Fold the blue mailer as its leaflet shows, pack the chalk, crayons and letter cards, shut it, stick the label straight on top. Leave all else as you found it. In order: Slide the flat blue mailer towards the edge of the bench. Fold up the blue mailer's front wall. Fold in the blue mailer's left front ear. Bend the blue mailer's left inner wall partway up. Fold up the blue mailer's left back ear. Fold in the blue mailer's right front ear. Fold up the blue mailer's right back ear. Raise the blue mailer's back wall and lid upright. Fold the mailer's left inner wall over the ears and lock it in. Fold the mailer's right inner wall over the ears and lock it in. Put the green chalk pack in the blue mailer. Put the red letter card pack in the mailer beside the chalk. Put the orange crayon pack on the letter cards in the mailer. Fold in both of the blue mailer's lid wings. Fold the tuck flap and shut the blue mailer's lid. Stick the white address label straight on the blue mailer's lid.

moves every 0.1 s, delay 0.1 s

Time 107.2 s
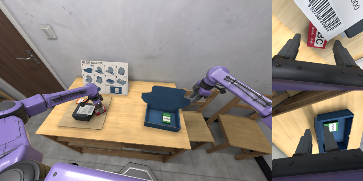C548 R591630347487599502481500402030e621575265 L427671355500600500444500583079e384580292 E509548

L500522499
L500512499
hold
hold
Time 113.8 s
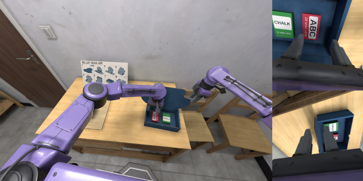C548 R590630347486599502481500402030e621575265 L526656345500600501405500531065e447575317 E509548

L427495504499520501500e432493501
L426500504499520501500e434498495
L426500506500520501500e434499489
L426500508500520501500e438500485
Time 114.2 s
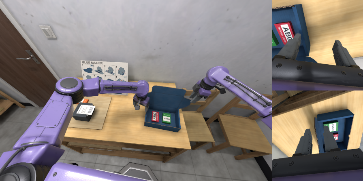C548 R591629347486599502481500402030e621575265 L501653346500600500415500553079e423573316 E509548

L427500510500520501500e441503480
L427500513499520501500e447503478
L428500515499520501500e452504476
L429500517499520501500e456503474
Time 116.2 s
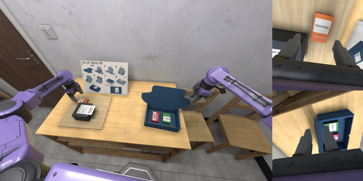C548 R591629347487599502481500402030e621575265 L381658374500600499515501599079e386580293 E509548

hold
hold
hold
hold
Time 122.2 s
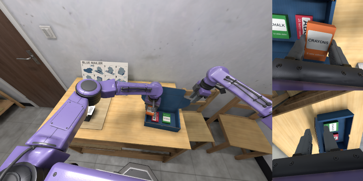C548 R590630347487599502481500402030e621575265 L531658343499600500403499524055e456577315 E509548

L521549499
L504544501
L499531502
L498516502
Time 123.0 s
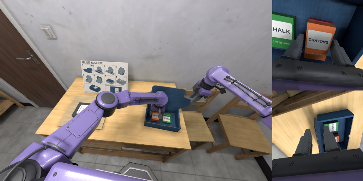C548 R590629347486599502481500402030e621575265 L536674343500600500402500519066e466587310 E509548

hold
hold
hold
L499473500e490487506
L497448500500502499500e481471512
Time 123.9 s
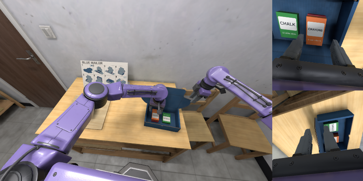C548 R590630347486599502481500402030e621575265 L533656343504600504405503531063e454576316 E509548

L439487495508535488500e409502496
L436494495508536488500e409512486
L436498495508536488500e413516476
L438498499508536488500
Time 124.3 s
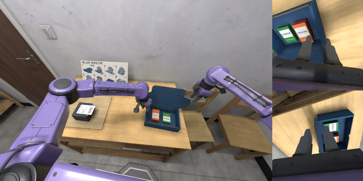C548 R591630347486599502481500402030e621575265 L510648341525597508432512572030e415576313 E509548

L452490512508535488500
L470481528508535488500
L497474540508535488500e498509498
L518473546508536487500e521511511
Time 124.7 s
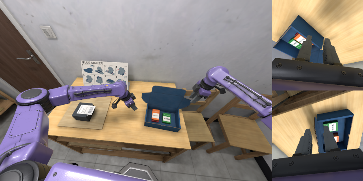C548 R591630347487599502481500402030e622575265 L495644347542591503471510595030e401579306 E509548

L532473546509536487500e538512519
L533474544509534488500e546510520
L523482529506523492500
L511492513503511496500
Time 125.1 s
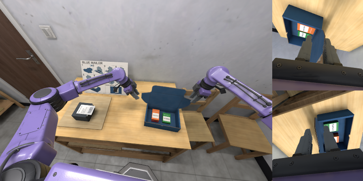C548 R591629347487599502481500402030e621575265 L504634363554584491514502599030e414582312 E509548

hold
L499499500
hold
R500501500 L501501500
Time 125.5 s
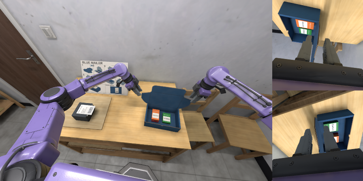C548 R591629347487599502481500402030e621575265 L506633365555583489520500598030e415583313 E509548

R499509501 L506508499
R498518502 L511515498
R497525503 L514521497
R497525504 L515521498
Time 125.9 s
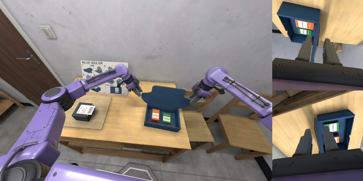C548 R590633348487599502481500402030e620577266 L508636365555583489519500598030e418584313 E509548

R498518503 L510516498
R499508501500500500494 L505507499501500500494
hold
R499499499501500500494 L499499499500500500494
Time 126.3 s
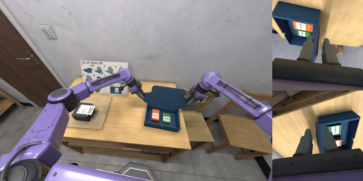C548 R589639348486599502481499402024e620578267 L511641364555583489520500598024e419586313 E509548

hold
R500500500500500500494 L500500500500500500494
hold
R500500500500500500496 L500500500500500500496
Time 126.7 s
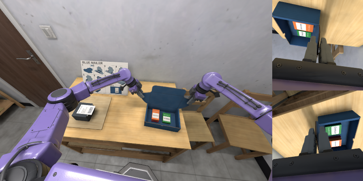C548 R589639348486599502481500402012e620578267 L511641364555583489520500598012e420586314 E509548

R500499500
R500499500500500500497 L500499500500500500497
hold
R500499499500502500500 L500499499500498500500
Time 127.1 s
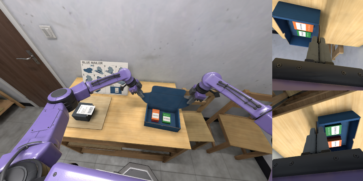C548 R589639348486599502481500402006e620578267 L511641364555583489520500598006e420586314 E509548

R498499495500513500500 L499500494500487500504e484499495
R496499490500526500500 L499500489500474500500e473495492
R493499486500535500500 L500500484500466500500e470489491
R491499486500537500500 L502500483500464500500e478484494
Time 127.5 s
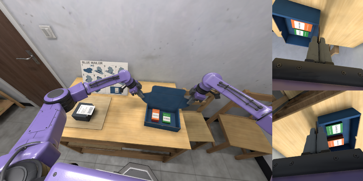C548 R589639346487599505462500408006e622577263 L511641362556583501500500600006e412584311 E509548

R490499487500537500500 L504500483500463500500e487482497
R489500489500537500500 L506500484500463500500e496485500
R488499490500537500500e503496495 L509500485500463500500
R487499491499537500500e501499498 L510500486500463500500
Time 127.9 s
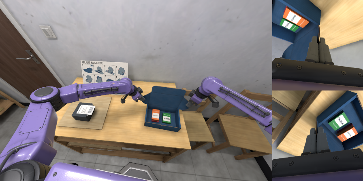C548 R586639342490599510428500430006e624576260 L512641357551583523460499592006e409580310 E509548

R485499493499537500500 L512500488500463500500
R485500494500537500500 L512500489500463500500
R484501495501537500500 L514501490501463499500
R483501495503536500500 L514501490503463499500e543501511
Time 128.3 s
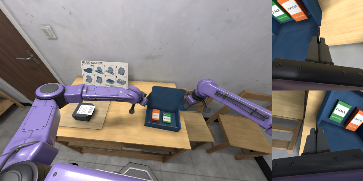C548 R581639340496599513405500470006e624575260 L516641352536583543423500564006e415577313 E509548

R483502495505535501500 L514503490505465498500e546504509
R484504494508532500500 L513505490508468498500e546509506
R488510488518522499500 L507511486517477495500
R491516481527511496504 L501517482527488494500
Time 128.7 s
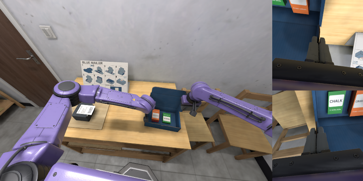C548 R575640337505598521402500519006e624573259 L521642348513578561402500521006e433579317 E509548

R494522476534501494500e516519460 L496523479534498494500
R495522476533497493500e513521463 L495523481534502495500
R496516484523497495500e507517476 L497517487524503497500
L500508494
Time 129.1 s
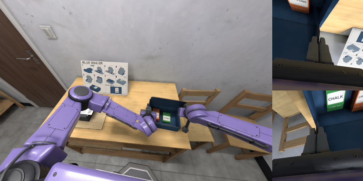C548 R574647331512583554403500523006e629578249 L520649342515551585401502516006e438586316 E509548

R498501500502499500500
hold
L500500500
R500499500
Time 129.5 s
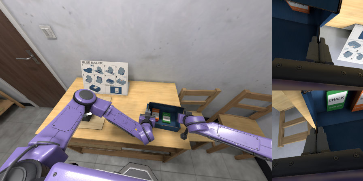C548 R573649328513578561402499522006e630580246 L520651340517543589402502518006e439589315 E509548

hold
hold
R500499501500500500518
hold
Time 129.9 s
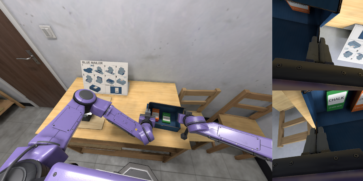C548 R573649328512578561402499521008e630580246 L520651340517543589402501518006e439589315 E509548

hold
hold
R500498498499500500500
R498486487493498500500
R494473476486495500500
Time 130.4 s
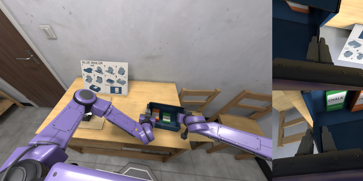C548 R573648328512579561402499521024e630580246 L520651340517543589402501518006e440589315 E509548

R490462470479488497500
R486459471475480494500
R483458478476473492500
R480458486479469491500
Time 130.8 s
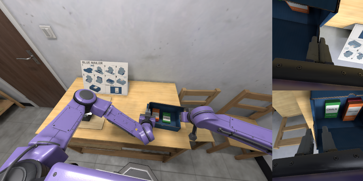C548 R568633318507592538400508499024e630572245 L520651340517543589402501518006e440589316 E509548

R479459493484466491500e490482525
R477460499486465491526e489484529
R475464509488463492500
R473470519490463493500
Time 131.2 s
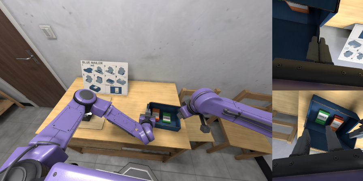C548 R562620316505597525409514462050e628567252 L520651340517542589402501518006e440589315 E509548

R472477529491463494500
R472483535492464494500e471494544
R473490541493464495500e468501544
R474498544493464496500e466508542
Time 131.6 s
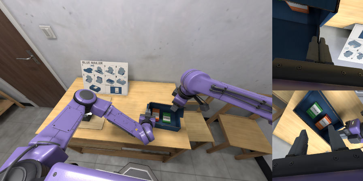C548 R551612328503599514442513420050e616563271 L520651340517542589402501518006e440589315 E509548

R478509543494467497500
R482519538496471498500
R488525526498479499500
R493527512500487499500
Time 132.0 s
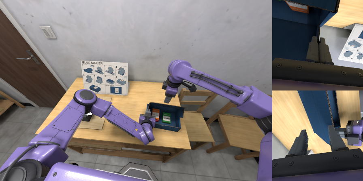C548 R544617342502600508476508403050e606568282 L520651340517542589402501518006e440590315 E509548

R496521497502494499500
R497515486504498499500e508509494
R497513481e509509493
R497516481
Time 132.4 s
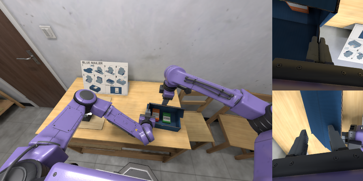C548 R542622340502599511481511402050e606570282 L520651340517542589402501518006e440589315 E509548

R498521485
R499525490
R500527495
R501526501
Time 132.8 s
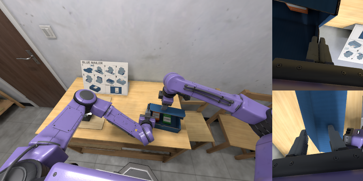C548 R541630336502599511481512403050e608574280 L520651340517542589402501519006e440590315 E509548

R502524506e498514501 L500498502500499500500
R503522509e496516502
R503515507e499511500
R502508504500500500479
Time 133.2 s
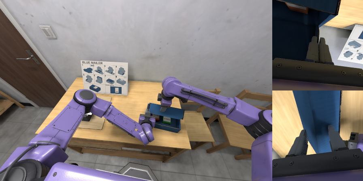C548 R542636338502599511481511402050e607578281 L520651340517542589402501518006e440590315 E509548

hold
hold
hold
hold
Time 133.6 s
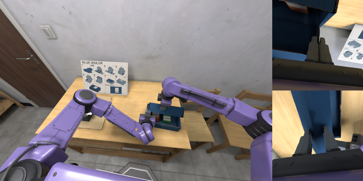C548 R542636338502599511481512402031e607578281 L520651340516542589402501518006e440589315 E509548

hold
R500500500500500500500
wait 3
R500500500500500500503 L500500500501500500510
L500500500501500500509
R500501500500500500497
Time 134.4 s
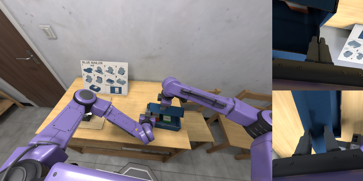C548 R542636338503599511482512402034e607578281 L520651340516542589402501518015e440589315 E509548

L500500500500500500500
hold
hold
L499499496
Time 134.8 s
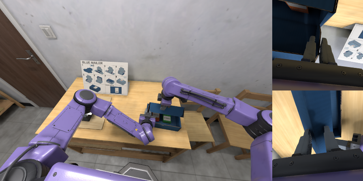C548 R542636338503599512482512402032e607578281 L520651340517542589402501518015e440590315 E509548

L497495484
L494492472
L493491465
L486492467496499502500
